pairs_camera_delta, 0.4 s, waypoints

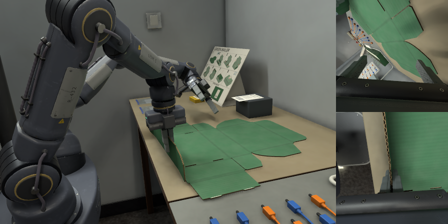R 3 107 797, 11 95 30, 95 -19 24, 3. L 163 -31 1042, 34 68 -65, 55 41 72, 110. Base. Camera 1173, -8 -95 -29

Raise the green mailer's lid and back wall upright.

R: position x=+4 y=-53 z=-13 rotation rx=-2.2 ry=-1.8 rz=+6.3 grip=-3 | L: position x=+39 y=+11 z=+22 rotation rx=-14.3 ry=-19.0 rz=+10.5 | base forward=+0 left=+0 turn_left=+0.0
